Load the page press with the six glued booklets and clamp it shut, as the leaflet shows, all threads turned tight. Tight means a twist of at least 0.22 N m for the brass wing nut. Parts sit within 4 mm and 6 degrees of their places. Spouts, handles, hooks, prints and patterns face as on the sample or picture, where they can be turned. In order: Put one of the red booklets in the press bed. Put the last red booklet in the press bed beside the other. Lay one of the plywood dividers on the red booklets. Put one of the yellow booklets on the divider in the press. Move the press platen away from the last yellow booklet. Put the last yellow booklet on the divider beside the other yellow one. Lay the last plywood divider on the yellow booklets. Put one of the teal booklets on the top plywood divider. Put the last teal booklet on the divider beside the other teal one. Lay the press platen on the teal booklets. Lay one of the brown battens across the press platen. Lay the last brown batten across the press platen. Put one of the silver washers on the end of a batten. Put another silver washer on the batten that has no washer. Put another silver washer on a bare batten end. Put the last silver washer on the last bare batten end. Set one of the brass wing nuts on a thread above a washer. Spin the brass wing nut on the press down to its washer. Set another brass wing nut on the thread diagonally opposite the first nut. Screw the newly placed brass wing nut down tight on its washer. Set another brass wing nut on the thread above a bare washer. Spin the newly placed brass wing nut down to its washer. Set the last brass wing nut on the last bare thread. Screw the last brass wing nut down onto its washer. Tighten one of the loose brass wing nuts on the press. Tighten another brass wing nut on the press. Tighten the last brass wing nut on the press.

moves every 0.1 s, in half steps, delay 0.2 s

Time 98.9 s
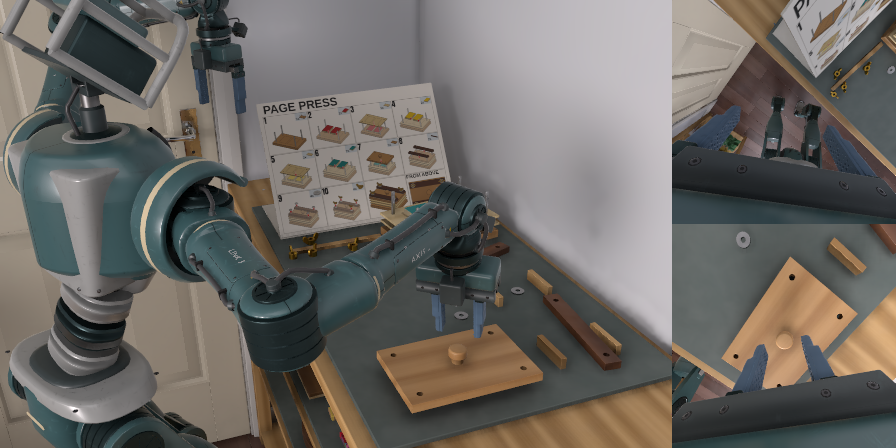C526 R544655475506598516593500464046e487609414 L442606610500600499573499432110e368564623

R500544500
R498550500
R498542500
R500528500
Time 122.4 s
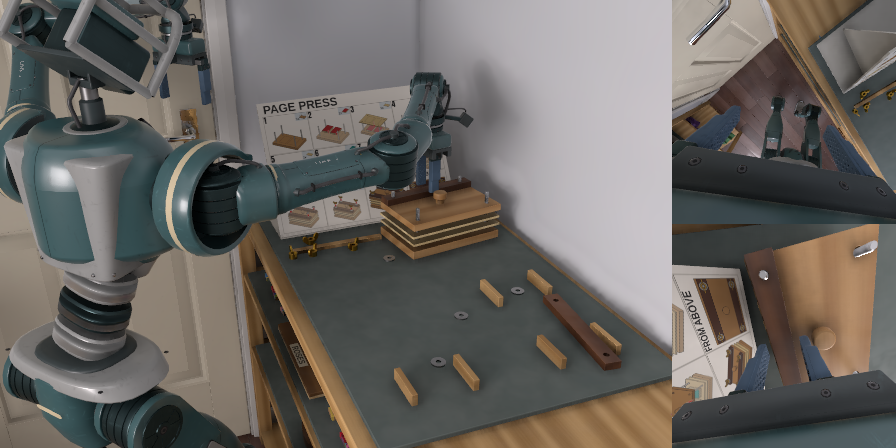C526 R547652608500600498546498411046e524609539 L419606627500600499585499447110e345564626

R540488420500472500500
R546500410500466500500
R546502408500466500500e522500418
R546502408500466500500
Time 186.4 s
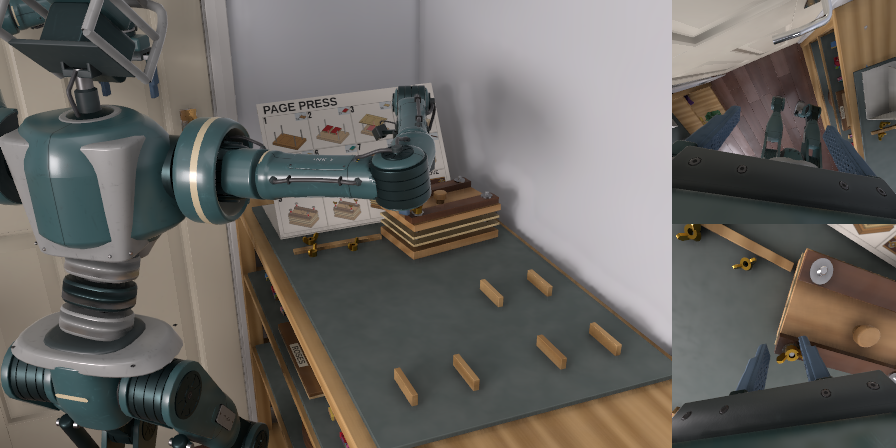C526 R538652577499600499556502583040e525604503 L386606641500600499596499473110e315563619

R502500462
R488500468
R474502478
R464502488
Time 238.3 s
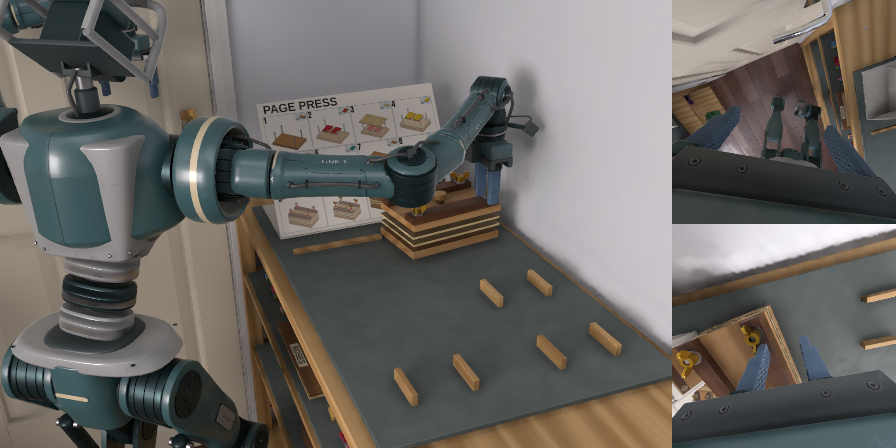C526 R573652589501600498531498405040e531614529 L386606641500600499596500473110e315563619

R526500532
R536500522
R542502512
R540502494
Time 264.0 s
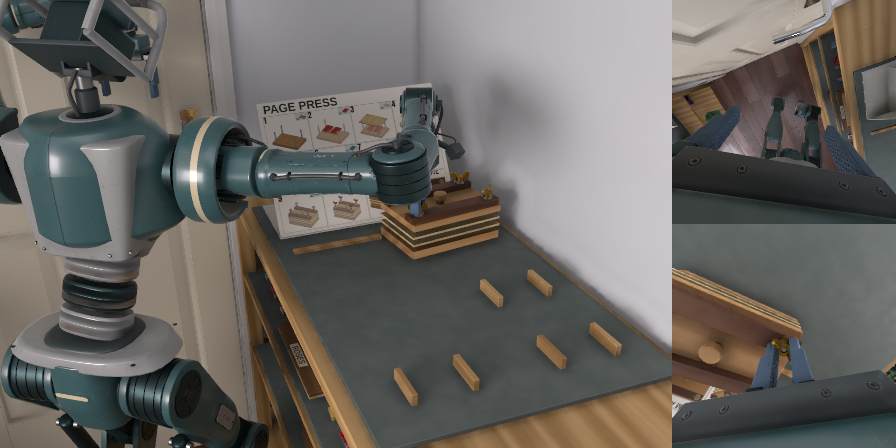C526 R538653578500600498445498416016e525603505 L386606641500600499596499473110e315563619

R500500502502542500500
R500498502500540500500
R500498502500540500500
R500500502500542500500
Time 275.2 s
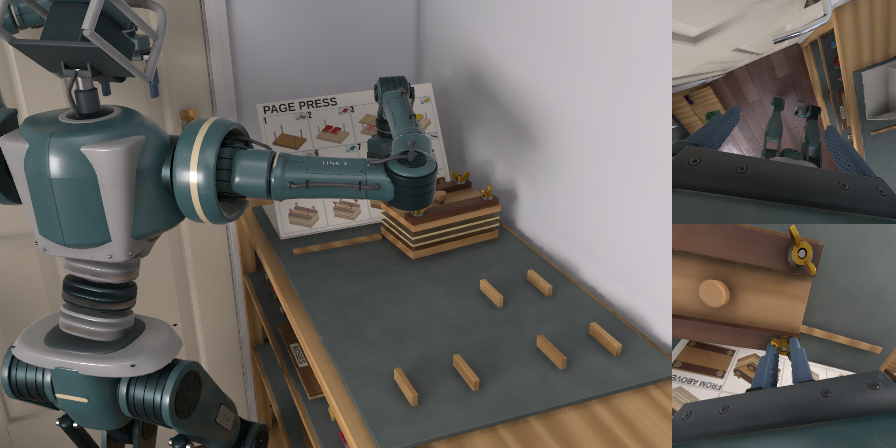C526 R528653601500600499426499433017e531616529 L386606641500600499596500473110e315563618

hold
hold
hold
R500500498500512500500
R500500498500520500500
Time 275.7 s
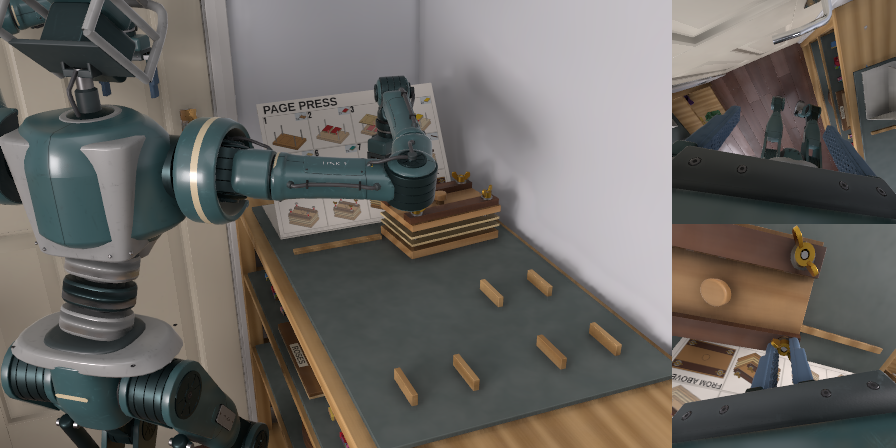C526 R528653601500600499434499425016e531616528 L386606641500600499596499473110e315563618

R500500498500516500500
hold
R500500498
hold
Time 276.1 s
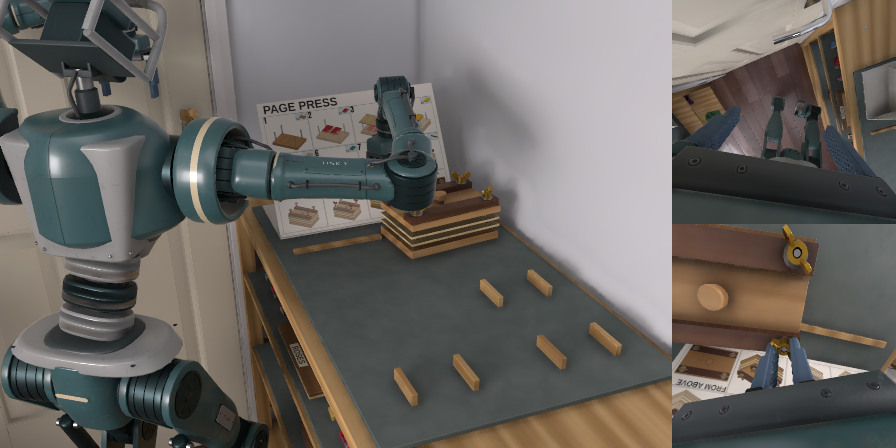C526 R528653601500600499428499431017e531616528 L386606641500600499596499473110e315563618

R500500498500504500513
hold
hold
hold
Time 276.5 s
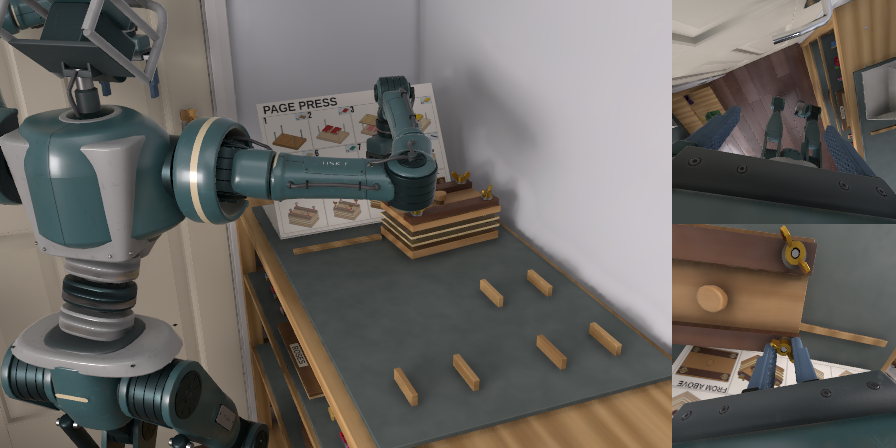C526 R528653601500600499427499431030e531615528 L386606641500600499596499473110e315563618

hold
hold
R500486500498502500500
R502472500498500500500
R514460498500488502500
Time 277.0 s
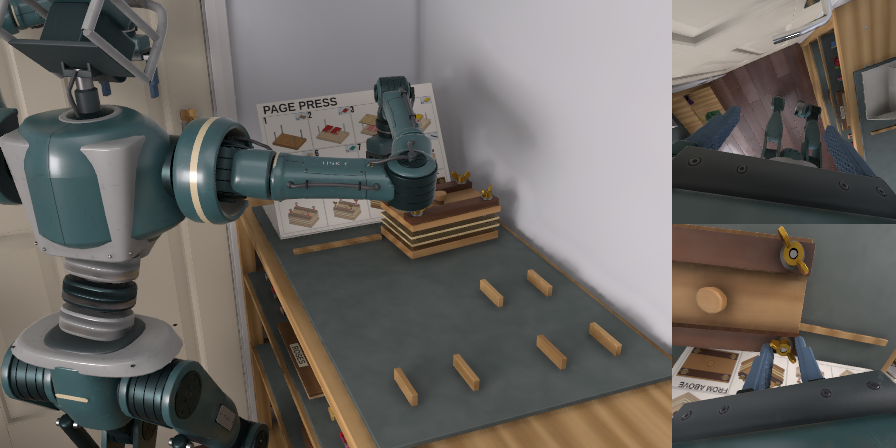C526 R528652601500600498426499432030e531616529 L386606641500600499596500473110e315563618

R528458496500476502500
R548472494500460500500
R562492494500448500500
R568500492500444500500
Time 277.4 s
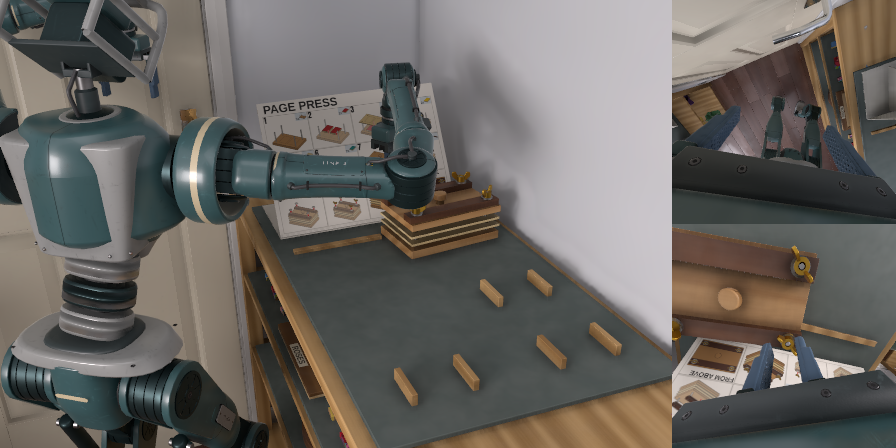C526 R532645600499600498436498424030e531615530 L386606641500600499596499473110e315563618

R568500492500444500500
R566500492500442498500
R566502492500442498500
R568500492500442500500
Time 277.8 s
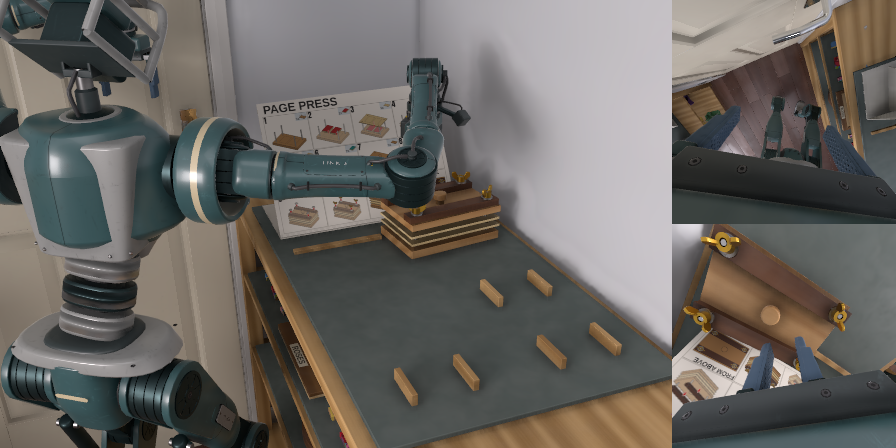C526 R547644599499600498472498404030e531615531 L386606641500600499596499473110e315563618

R568500492500442500500
R568500492502442498500
R566500492502444498500
R560502492500448500500
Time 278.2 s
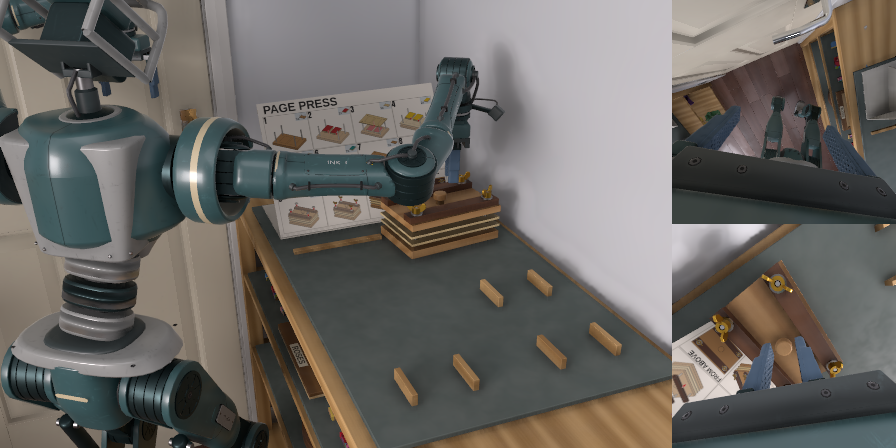C526 R563644597499600498520498402030e531615535 L386606641500600499596499473110e315563618

R554502494500454500500
R540500496500466498500
R524500498500478498500
R510500500
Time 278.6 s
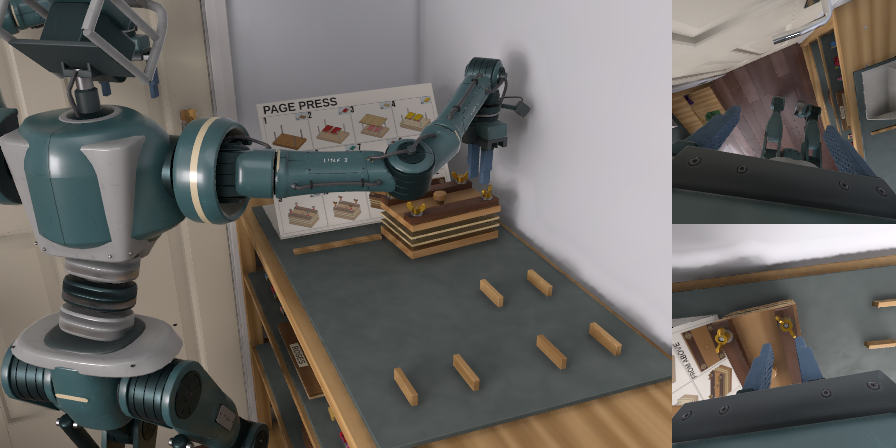C526 R574644595499600499549499413030e531614541 L386606641500600499596499473110e315563618

hold
hold
R500510500
R500522502
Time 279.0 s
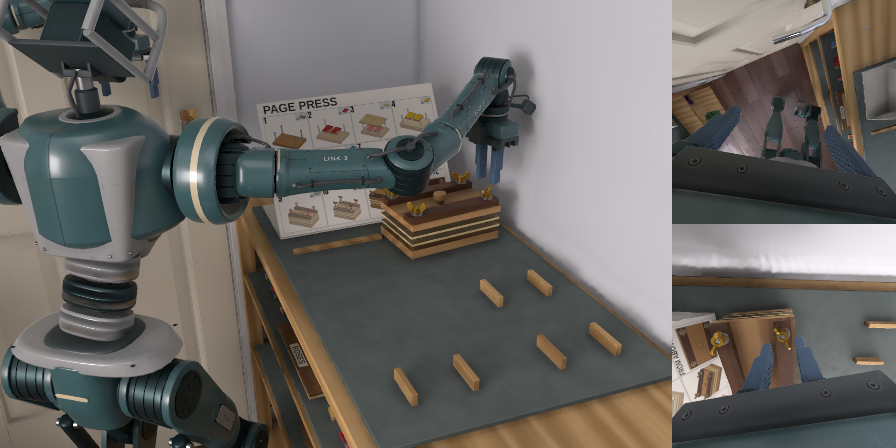C526 R576644595500600498555499416030e531614542 L386606641500600499596499473110e315563618

R502530502500498498500
R502534502
R500528502e502500492
R500518502
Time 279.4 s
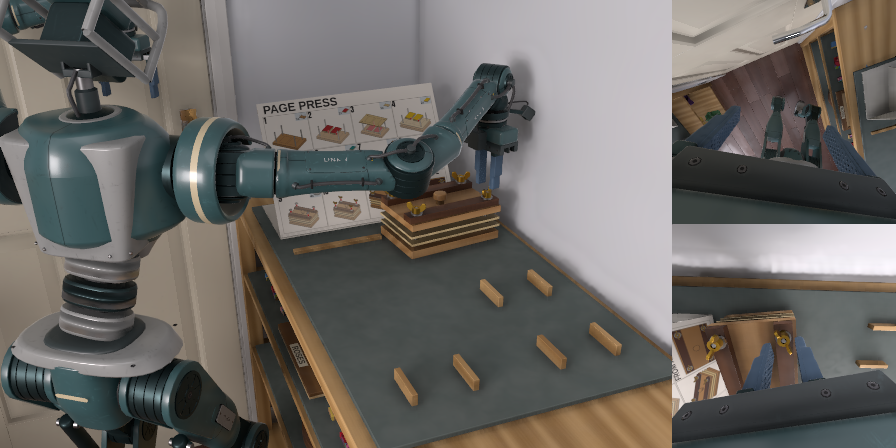C526 R576650596500600498555498417030e531616540 L386606641500600499596499473110e315563618

hold
R500502500
R500500500500500500470
hold
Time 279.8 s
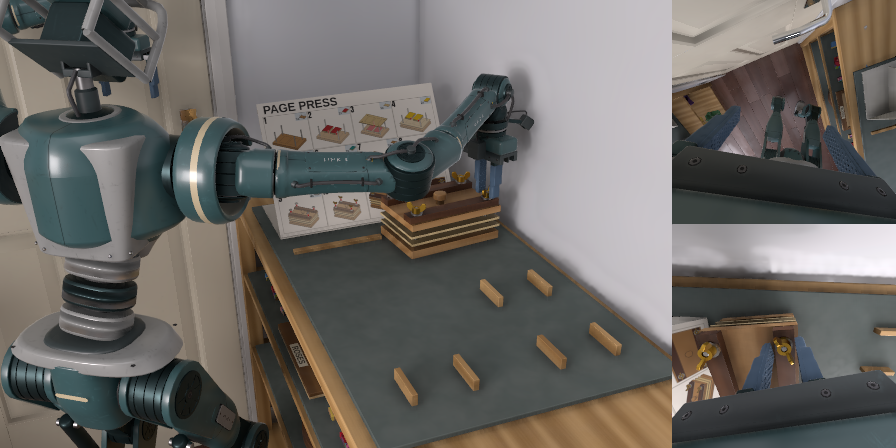C526 R576653596500600498555498417030e531616539 L386606641500600499596499473110e315563619

hold
hold
hold
hold
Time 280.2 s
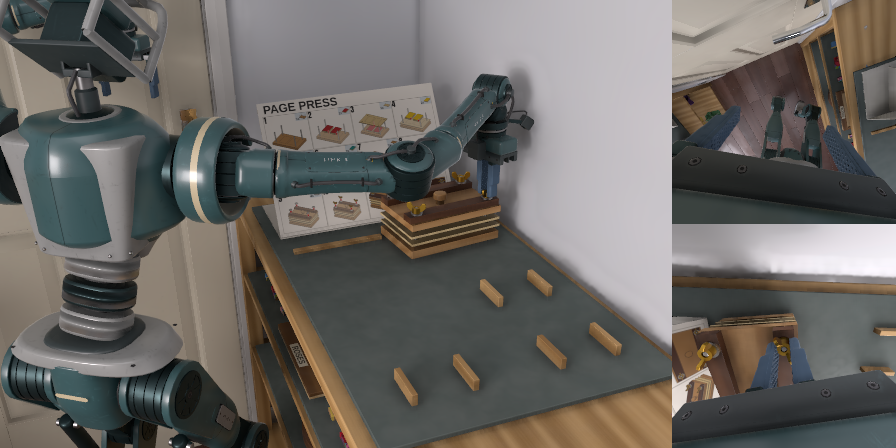C526 R576653596500600498555498417016e531616539 L386606641500600499596499473110e315563619

R500500500500516500500
R500500500500532500500
R500500500500538500500
R500500500500536500500
R500500500500528500500
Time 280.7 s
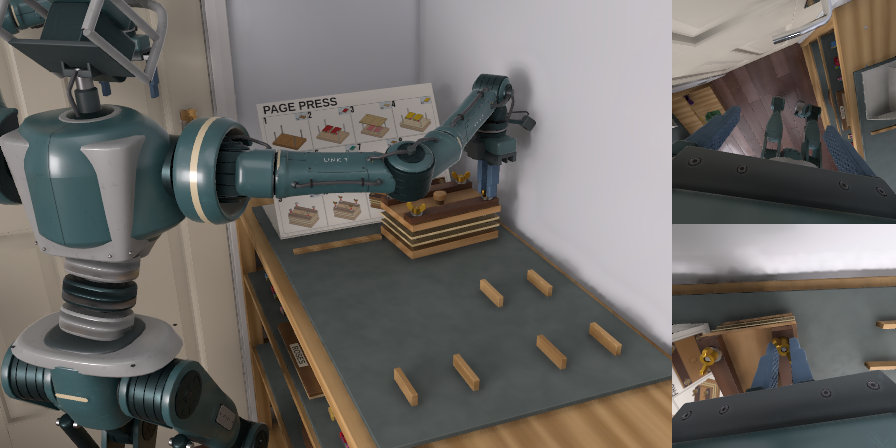C526 R576653596500600498540498408017e531616539 L386606641500600499596499473110e315563619

R500500500500500500500
hold
hold
hold
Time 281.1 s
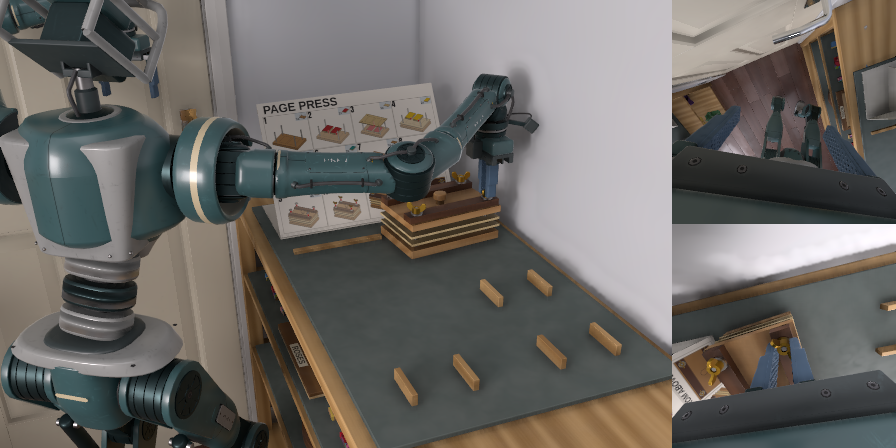C526 R576653596500600498536498407017e531616540 L386606641500600499596499473110e315563619

hold
R500500500500500500513
hold
hold
hold
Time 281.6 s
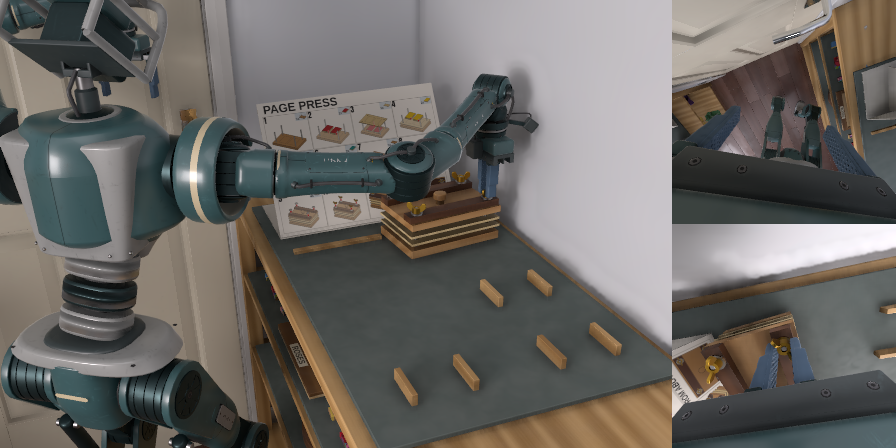C526 R576653596500600498536498407030e531616539 L386606641500600499596499473110e315563619

hold
hold
R500484500
R500464500
R498444500
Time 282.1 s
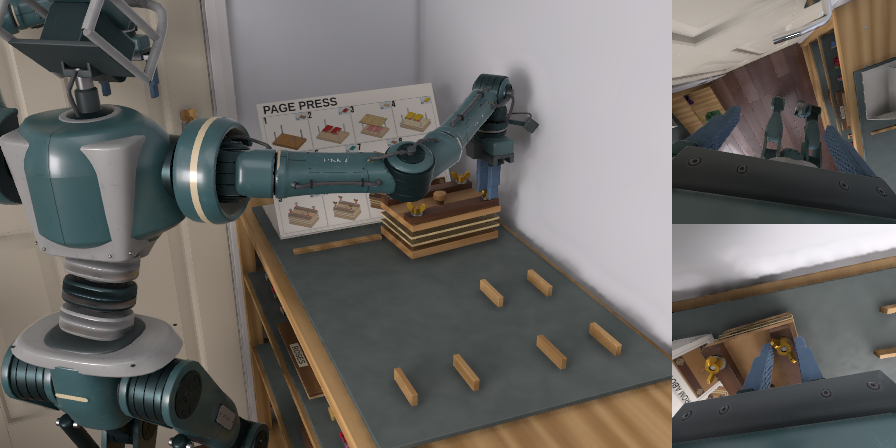C526 R576650596500600498536498407030e531616540 L386606641500600499596500473110e315563619

R494434496500502500530
R478444484
R460462470e504488450
R440476454e504488418
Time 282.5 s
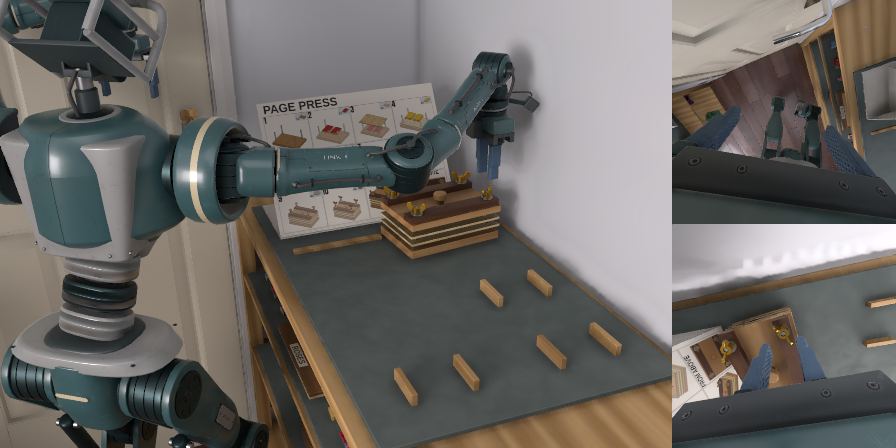C526 R573638594500600498535498406047e531613541 L386606641500600499596499473110e315563619

R422484442
R412488436
R412486438
R412486438e480478414
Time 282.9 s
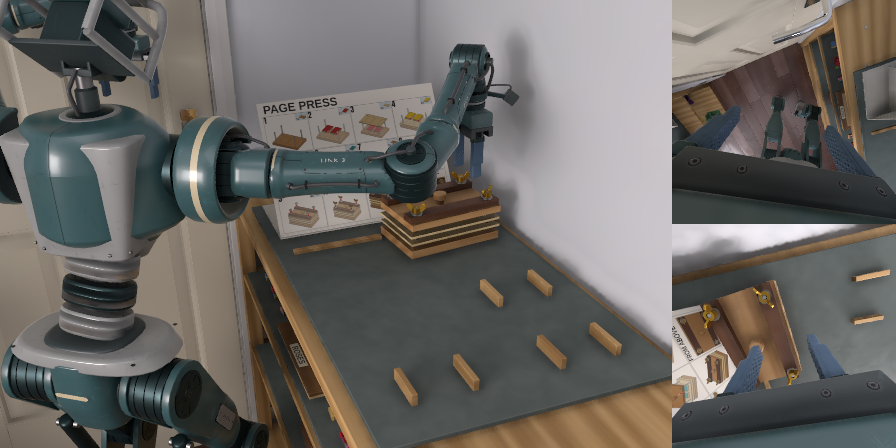C526 R559635583501600498535498406060e530609520 L386606641500600499596499473110e315563619

R412486438e476484422
R412486438e470484424
R414486440e464472426
R426488446e460464430
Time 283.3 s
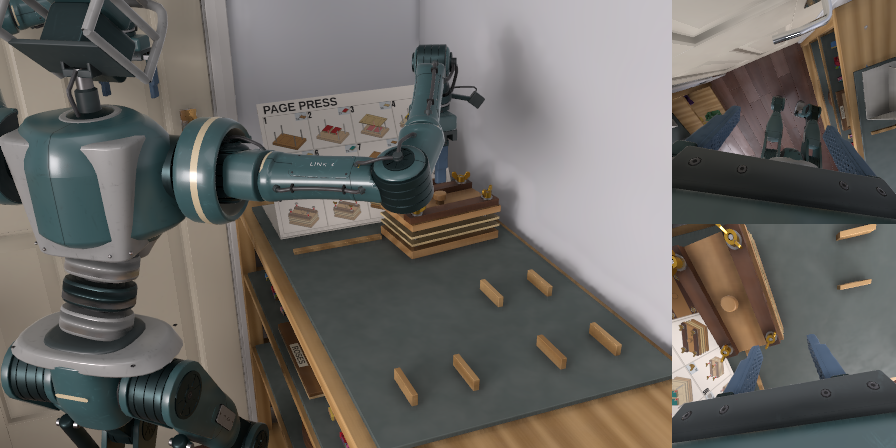C526 R540632570501600498535498406060e525605502 L386606641500600499596499473110e315563619

R440490456e462460446
R458494472e470468462
R474496482e480478478
R488498492e490488490
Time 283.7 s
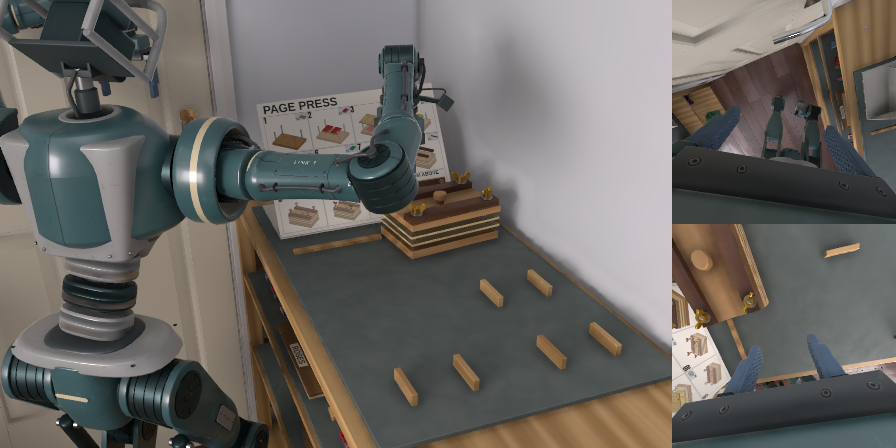C526 R527630560501600498535498406060e517598490 L386606641500600499596499473110e315563618

hold
hold
R500500500
hold
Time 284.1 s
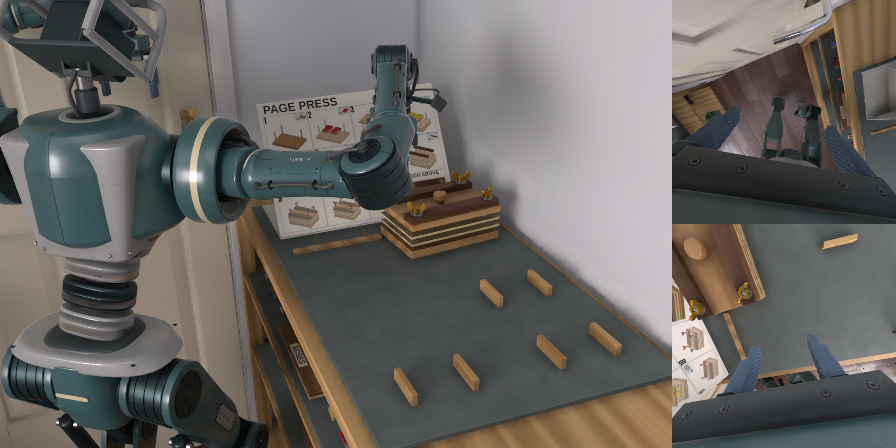C526 R526629559500600498535498406060e515596488 L386606641500600499596500473110e315563619

hold
hold
hold
hold
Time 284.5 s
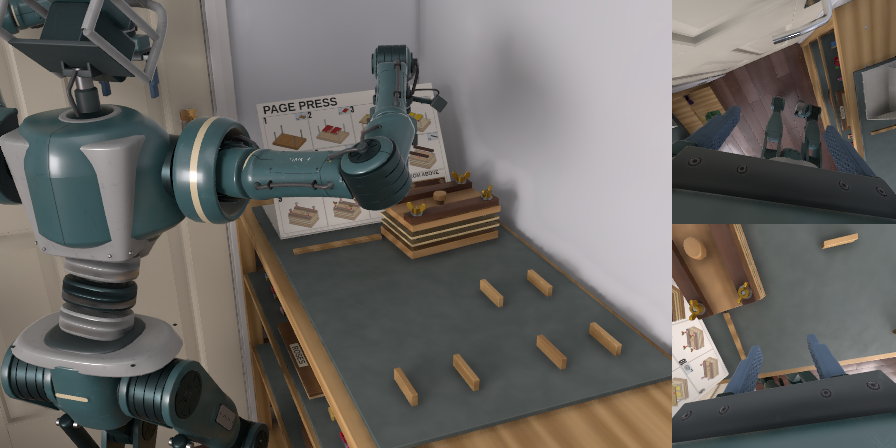C526 R525629559500600498535498406060e515596488 L386606641500600499596499473110e315563619

hold
hold
hold
hold
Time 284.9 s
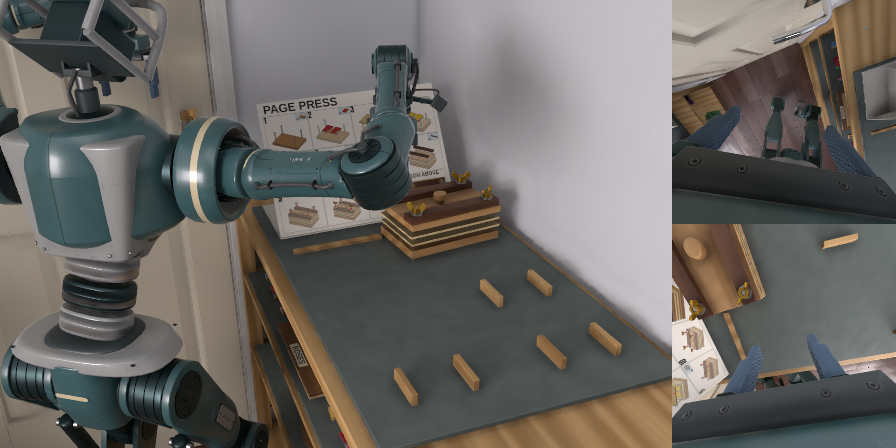C526 R526629559500600498535498406060e515596488 L386606641500600499596499473110e315563619

done
